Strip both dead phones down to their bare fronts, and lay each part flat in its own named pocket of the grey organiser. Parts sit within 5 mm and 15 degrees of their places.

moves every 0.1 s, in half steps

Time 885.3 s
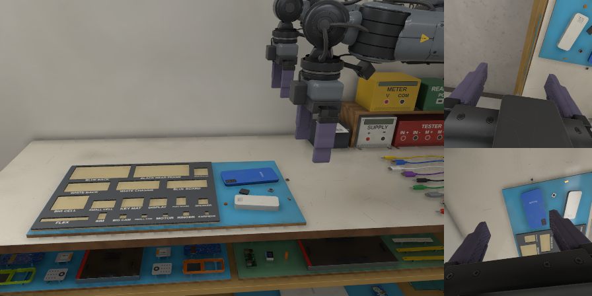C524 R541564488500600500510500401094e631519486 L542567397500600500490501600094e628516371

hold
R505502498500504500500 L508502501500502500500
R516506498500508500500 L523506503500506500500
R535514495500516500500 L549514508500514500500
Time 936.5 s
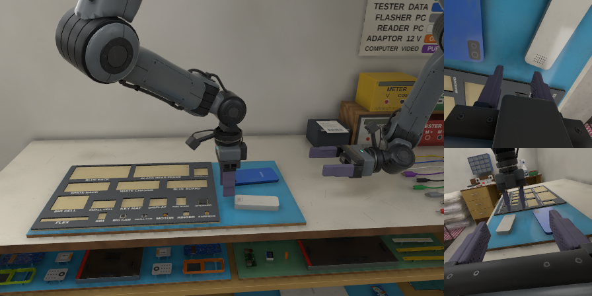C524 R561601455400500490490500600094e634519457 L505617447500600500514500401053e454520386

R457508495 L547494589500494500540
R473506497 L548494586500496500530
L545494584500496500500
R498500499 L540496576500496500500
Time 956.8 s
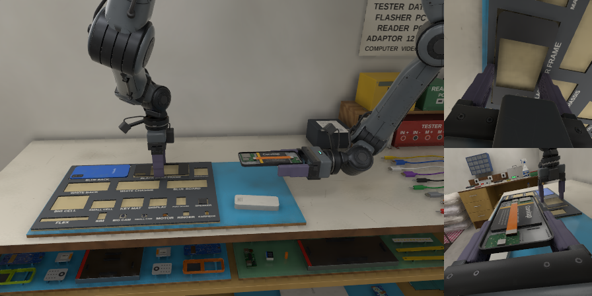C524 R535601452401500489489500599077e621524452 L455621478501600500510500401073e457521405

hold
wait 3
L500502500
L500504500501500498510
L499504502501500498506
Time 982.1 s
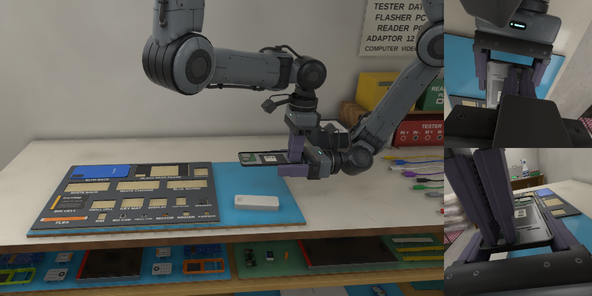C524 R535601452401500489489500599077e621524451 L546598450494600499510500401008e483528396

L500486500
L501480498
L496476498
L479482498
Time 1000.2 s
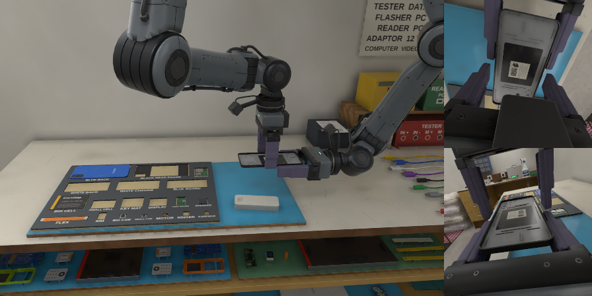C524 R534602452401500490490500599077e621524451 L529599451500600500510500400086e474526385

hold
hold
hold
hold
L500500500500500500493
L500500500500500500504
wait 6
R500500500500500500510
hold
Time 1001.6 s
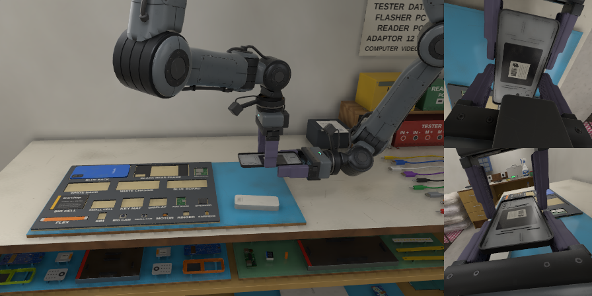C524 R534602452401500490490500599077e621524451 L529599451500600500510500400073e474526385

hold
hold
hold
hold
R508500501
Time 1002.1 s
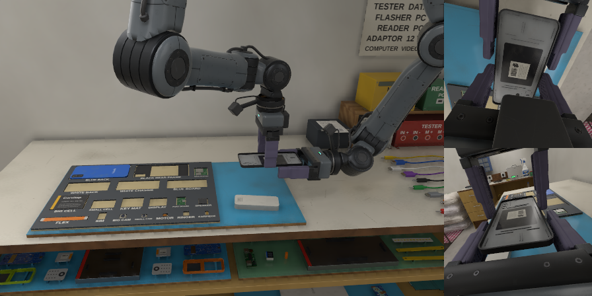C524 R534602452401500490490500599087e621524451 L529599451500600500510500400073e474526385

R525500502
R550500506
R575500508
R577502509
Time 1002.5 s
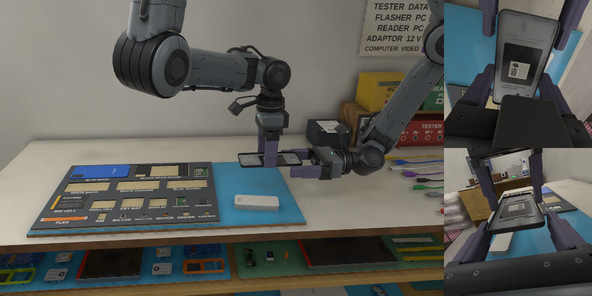C524 R545602453401500490490500599087e626523452 L529599451500600500510500400073e474526385

R558502507
R533500505 L496504505
L491514516500498500500
L485528535500496500500
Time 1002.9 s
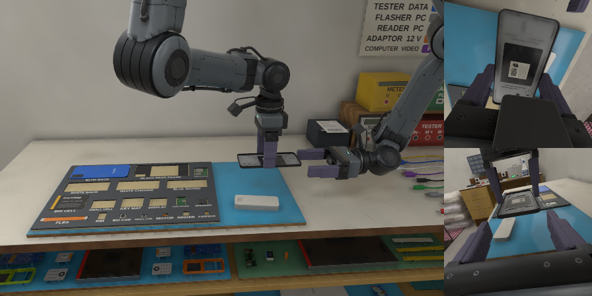C524 R553602454401500490490500599087e629521455 L528600452500600500510500401073e474526387

L477546553500494500500
R500500500 L472556566500492500500
L470558570500492500500
L472556566500492500500
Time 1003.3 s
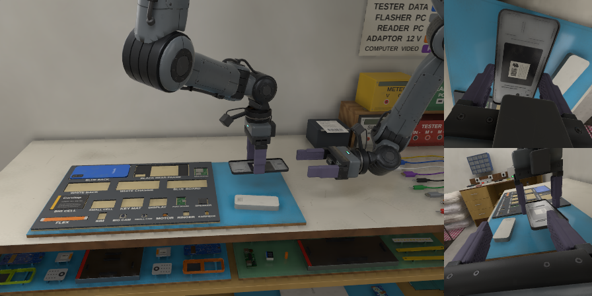C524 R553602454401500490490500599087e629522455 L523612465500600499516499401073e475527399

L475552559500494500500
L482542542500496500500
L491530522
L497522507
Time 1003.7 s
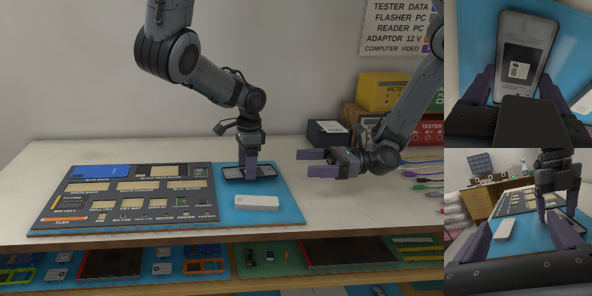C524 R553602454401500490490500599087e629522455 L519621475500600499519499402073e476526410

L499514502
L500506500503500499510
hold
hold
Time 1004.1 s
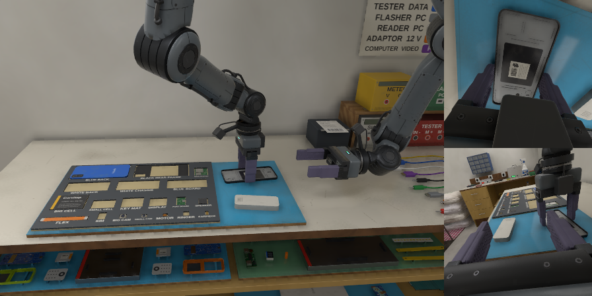C524 R553602454401500490490500599087e629522455 L518623475500600500519500402073e476525410

L501502498
hold
hold
hold
hold
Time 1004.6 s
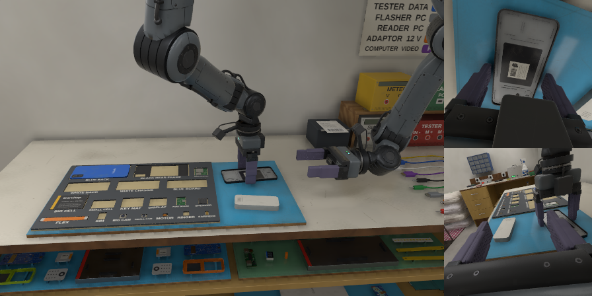C524 R553602454401500490490500599087e629522455 L518623475500600500519500402083e476525410

L501490498
L501482494
L500480474499504502500
L502482455499510502475
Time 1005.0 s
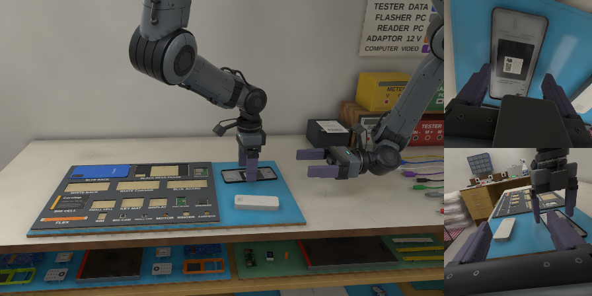C524 R553602454401500490490500599087e629522455 L519620471500600500517500401083e475526407

L503486432500514500500
L506488415500516500500
L505488406498518499500
L507488407498518499500
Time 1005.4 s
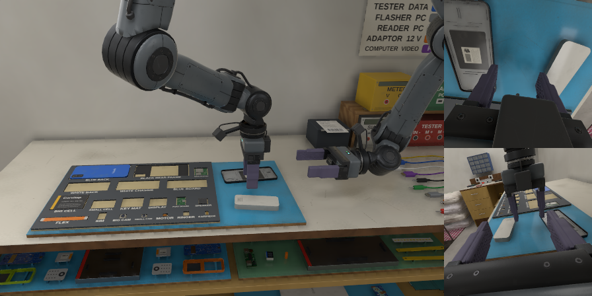C524 R553602454401500490490500599087e629522455 L520617453500600500504500400058e467525395

L506490414500516500500
L504490424500514500500
L503492442500512500500
L502496464500508500500
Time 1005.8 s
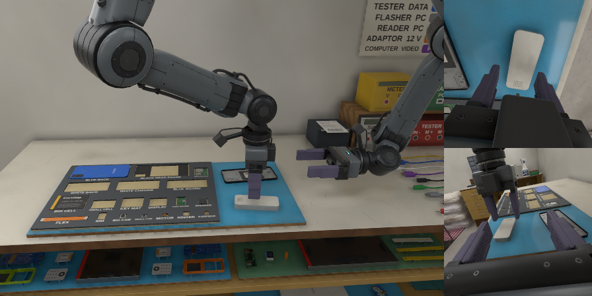C524 R553602454401500490490500599087e629522455 L521615438500600500494500400058e459522388

L502498486
hold
hold
L500510500
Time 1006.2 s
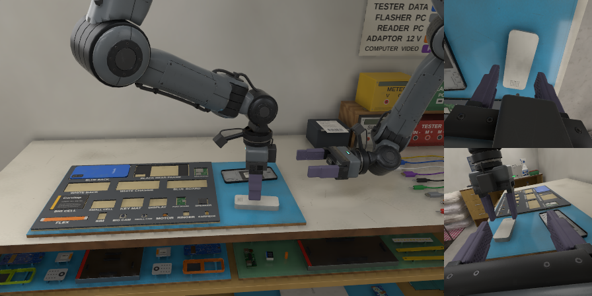C524 R553602454401500490490500599087e629522455 L521615437500600500494500400058e458522387

L500518500
L499524502
L499524502
L500520500
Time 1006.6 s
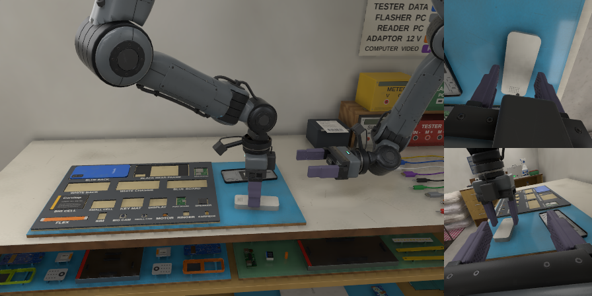C524 R553602454401500490490500599087e629522455 L521620437500600500494500400058e458522389

L500514500
L500508500
L500504500
L500502500
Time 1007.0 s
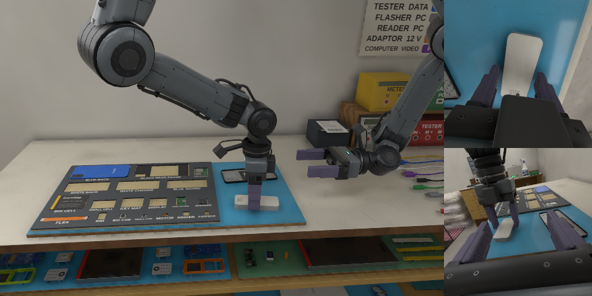C524 R553602454401500490490500599087e629522455 L521622437500600500494500400058e459522390

hold
L500500500500500500481
hold
hold
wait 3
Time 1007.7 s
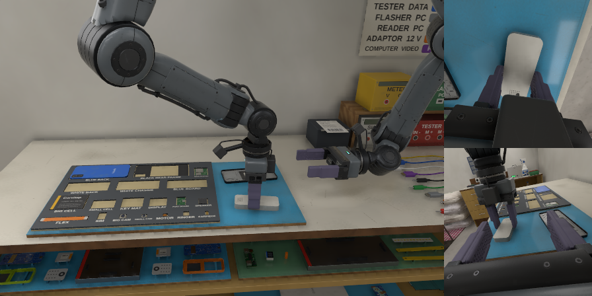C524 R553602454401500490490500599087e629522455 L521622437500600500494500400046e459522390

hold
hold
R500500500500500500477 L500490500500500500492
L499476502
L503460508500496500500
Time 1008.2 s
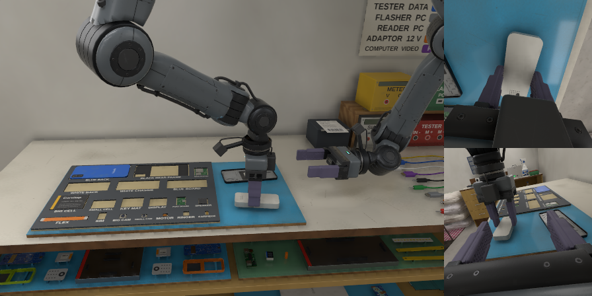C524 R553602454401500490490500599087e629522455 L521619437500600500494500400045e458522389

L511448520500492500500
L521440533500490500500
L527438544500488500500
L528440547499486502500
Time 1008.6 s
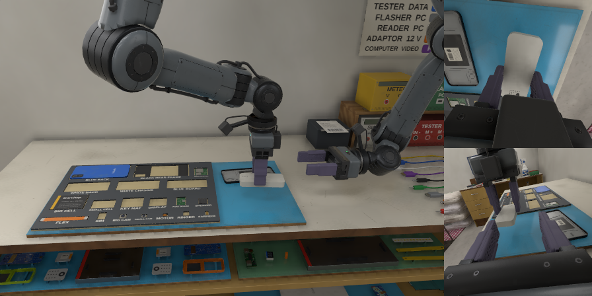C524 R553602454401500490490500599064e629522455 L525607444500600500501500400045e465524386

R498500499 L525444543499486502500
R487500499 L519458532500488500500
R471502496 L510472522500492500500
R446502494e484506487 L502488510
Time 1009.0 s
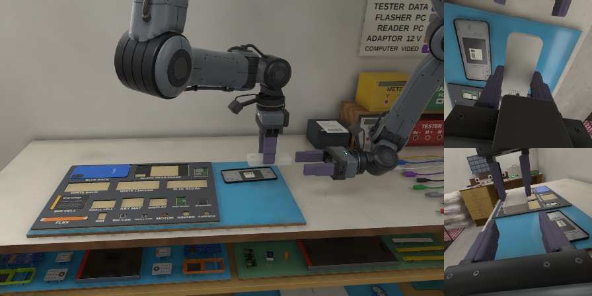C524 R550602453401500490490500599064e628522455 L529597451500600500510500400045e476526384

R429500494e475508483 L501496503
R421500491e466510483
R423500493
R441500495
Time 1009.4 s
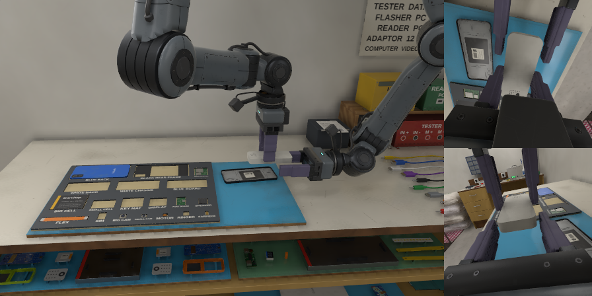C524 R536602452401500490490500599064e621524452 L529597451500600500510500400045e476526384

R463502495
R484502497
hold
hold
hold
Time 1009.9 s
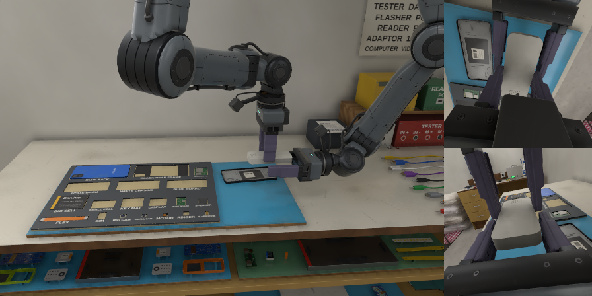C524 R529602451401500490490500599064e618525451 L529597452500600500510500400045e476526384

R496498500500500500493
R493496501
R490496502
R492496503
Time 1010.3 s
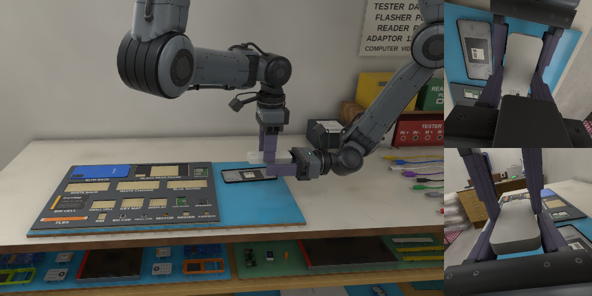C524 R528602451401500490490500599057e618525450 L529597451500600500510500400045e476526384

hold
R498500499
hold
R498500499500500500478
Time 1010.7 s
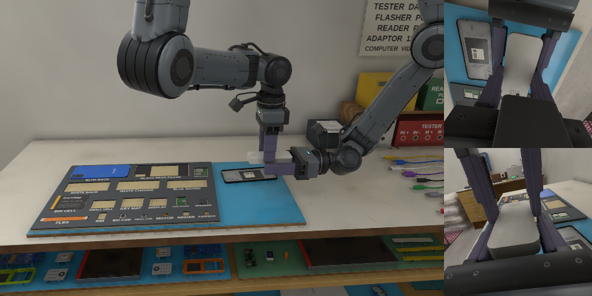C524 R527601452401500490490500599057e618525450 L529597451500600500510500400045e476526384

R500500500
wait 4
L500500500500500500513
hold
hold
hold
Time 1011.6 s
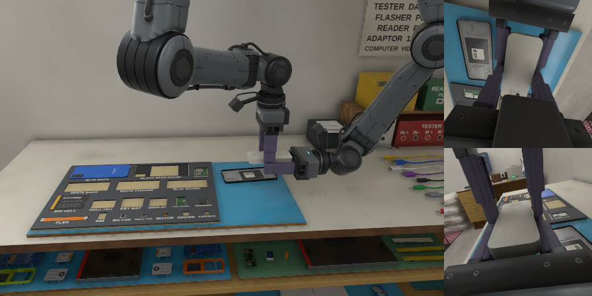C524 R527601452401500490490500599049e618525450 L529597452500600500510500400055e476526384

hold
hold
L500496500
L500488500
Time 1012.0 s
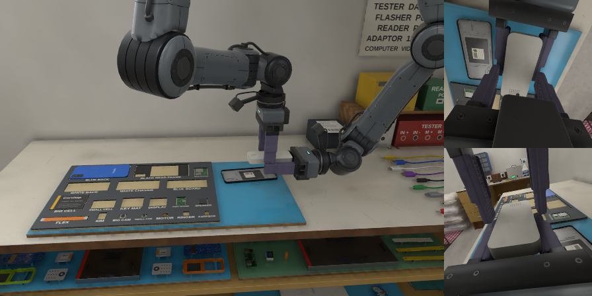C524 R527601452401500490490500599049e618525450 L529596451500600500510500400058e476526384

L500476500
L500462500
R500500500510500502500 L500462500
R500500500526500505500 L500472500
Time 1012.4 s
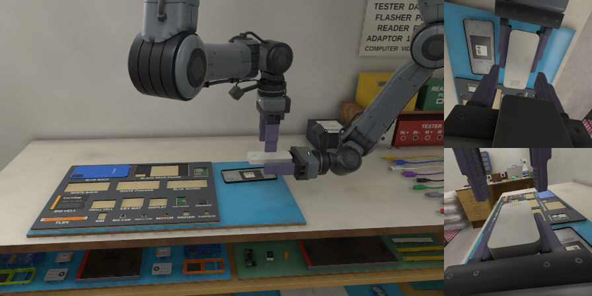C524 R527601451401500490490494599049e618525450 L529589451500600500510500400058e481526380

R500500500548500505500 L498484499
R500498500571500506500
R500500500589500510500
R500500500599500512500
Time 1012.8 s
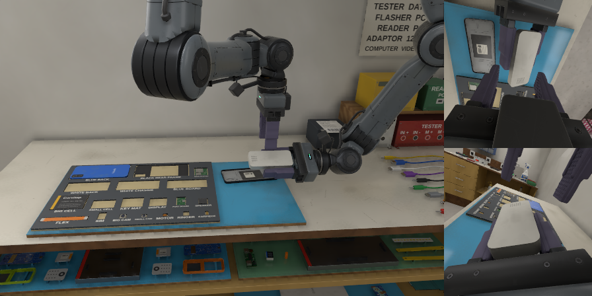C524 R527601452401499489492440580049e620524452 L529587451500600500510500400058e482526379

R499500502604500512500
R500500500604502512500
R500500500604502512500
R500500500605500510500
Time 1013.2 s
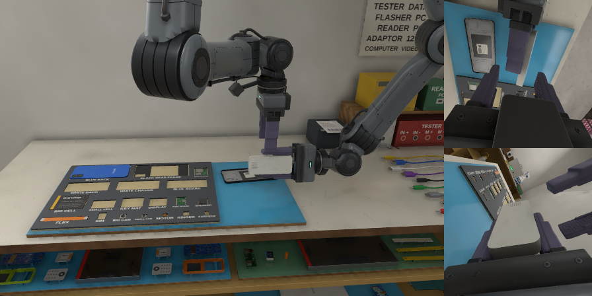C524 R527601452401499490499401513049e624523454 L529587451500600500510500400058e482526379

R502498501605500510500
R503500499604500512500
R501500498604500512500
R497500501604502512500
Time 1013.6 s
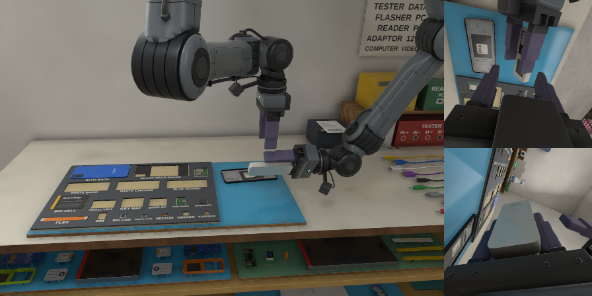C524 R527601452401500489507422438049e626523457 L529587451500600500510500400058e482526379

R500500500599502512500
R500500500591500511500
R500500500575500508500
R500500500550500504500
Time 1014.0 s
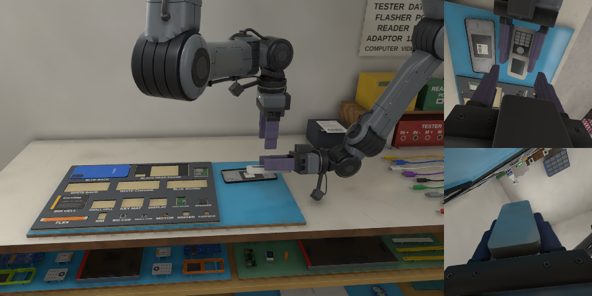C524 R527601452401499489511474404049e625522460 L529587451500600500510500400058e482526379

R501500498511500500500
R500500500460500496500
R500500500421500492500
R500500500403500489500
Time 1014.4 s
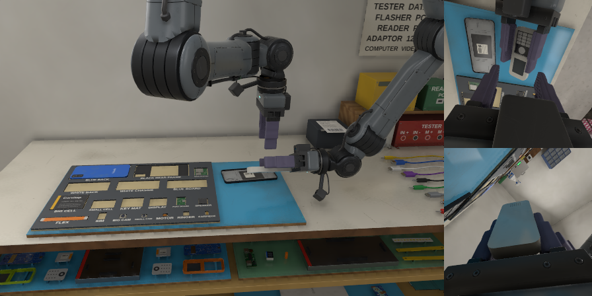C524 R527601452401500490509441419049e626523458 L529587451500600500510500400058e482526379

R500500500396500488500
R500500500396500488500e499502493
R500500500396500488500
R499498502396500488500
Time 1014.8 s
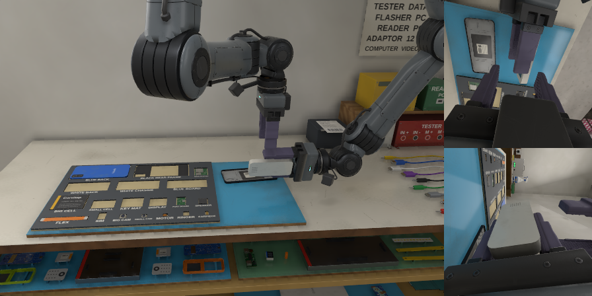C524 R527601452401500490501401486049e626523456 L529587451500600500510500400058e482526379

R500498500395500490500
R501500498395500490500
R500500500395498490500
R499500502396498488500
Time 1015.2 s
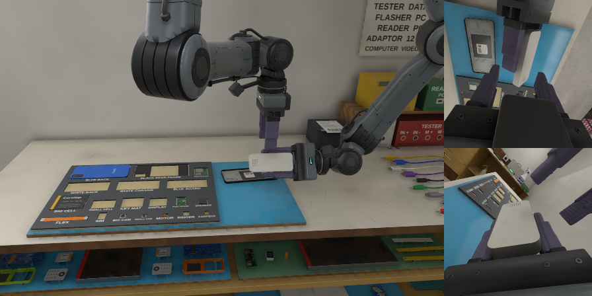C524 R527601452401500489494421561049e623524453 L529587451500600500510500400058e482526379

R499500502398500489500 L499502502
R501500498398500489500 L500506500
R498500499406500491500 L500516500
R498500499421500492500 L500526500
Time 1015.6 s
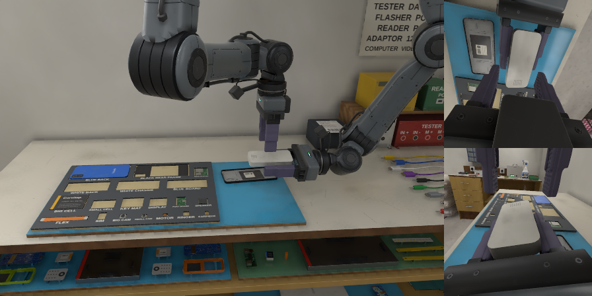C524 R527601452401500490490483598049e619525451 L529590451500600500510500400058e481526380

R499498502446500494500 L500526500
R500498500477500499500 L500518500
L502510501
R500500500500500500500
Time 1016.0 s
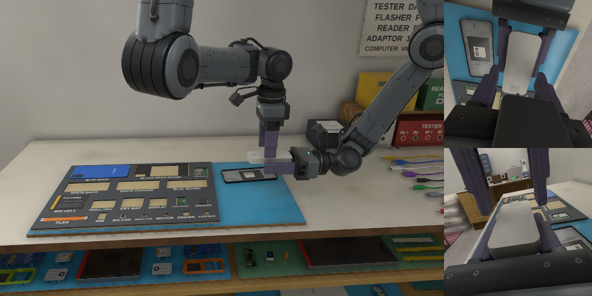C524 R527601451401499490490500599049e617525450 L529594451500600500510500400058e478526382

hold
hold
hold
L500504500
L500510500499500502500
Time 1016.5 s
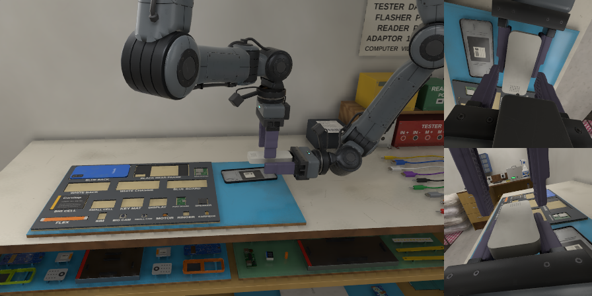C524 R527601452401499490490500599049e617525450 L529594451500600500510500400058e478526383

L500512500
L500510500
L498508499
L500506500
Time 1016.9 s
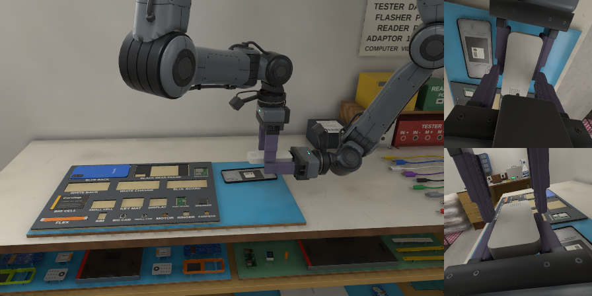C524 R527601452401500490490500599049e617525450 L529596451499600500510500400058e476526384

hold
hold
L501500498500500500481
hold
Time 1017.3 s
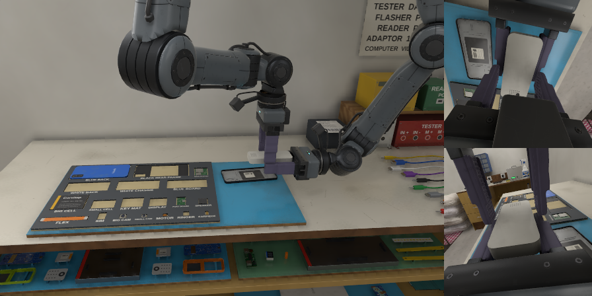C524 R527601452401499490490500599049e617525450 L529597451499600500510500400058e476526385

L500500500
hold
hold
hold
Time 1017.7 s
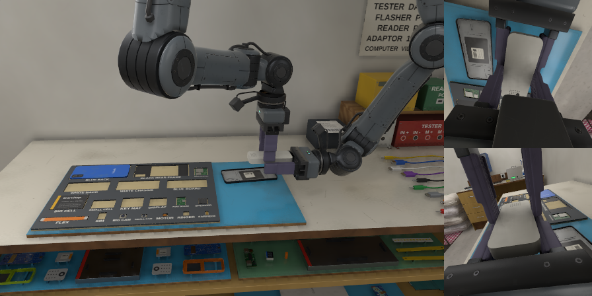C524 R527601451401499490490500599049e617525450 L529597451499600500510500400045e476526385

hold
L500500500500500500492
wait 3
L500496500
L500494500
L500490500
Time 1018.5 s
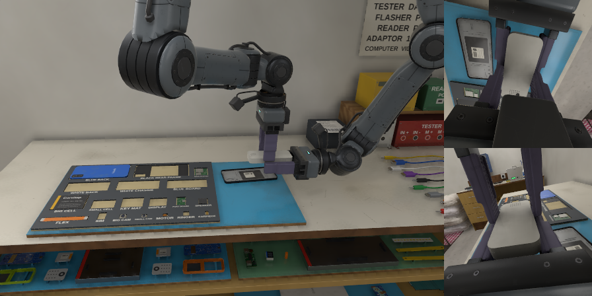C524 R527601451401499490490500599049e617525450 L529596451499600500510500400045e476526384

L500488500
R500502500 L500490500
hold
L500498500
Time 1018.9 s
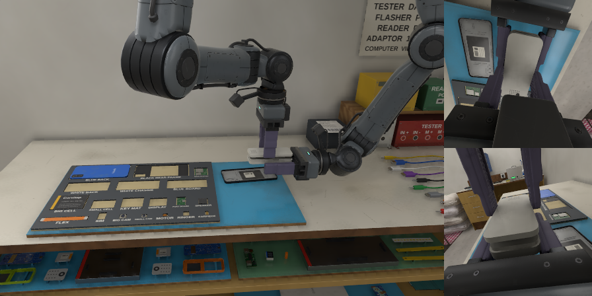C524 R527601452401500490490500599049e617525450 L529594451499600500510500400045e478526383

hold
hold
L491496501
L478492501501500498500
L452496501
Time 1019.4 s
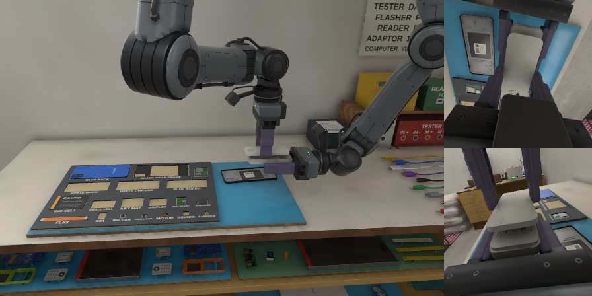C524 R527601452401500490490500599049e617525450 L526593452500600500510500400045e478526381

L426502501
L406504501
L396506499
L393510500
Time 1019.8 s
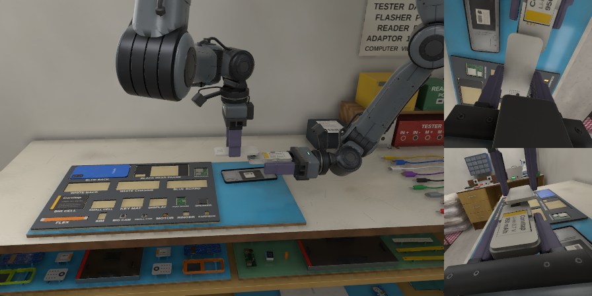C524 R527601452401500490490500599049e617525450 L505594452500600500510500400045e478524373

L393514500
L395520501
L397526502
L396528504
